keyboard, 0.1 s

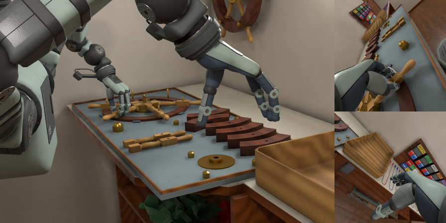R 85 198 659, 0 100 1, 98 0 20, 81, tips 13 -10 103, 18 89 104, 3 90 105, -11 90 102. L -181 400 1462, -1 100 -2, -80 0 59, 13, tips 13 -26 105, 20 -51 106, 5 -51 106, -8 -36 47. Base. Camera 438, -2 27 96, 100 7 0

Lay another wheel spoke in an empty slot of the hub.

L> f1 x13
